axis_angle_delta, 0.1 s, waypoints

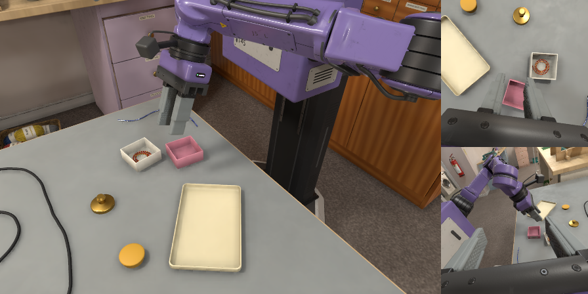R 448 -68 293, -21 93 -29, 98 19 -11, 94. L 465 181 108, 38 10 -92, 9 -99 -7, 32. Camera 651 631 455, -42 -64 -64, -84 54 1

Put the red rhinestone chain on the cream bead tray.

right position: 0.0 0.0 0.0
left position: 2.2 -4.4 -2.4; rotation: -0.74 0.00 0.67 1.9
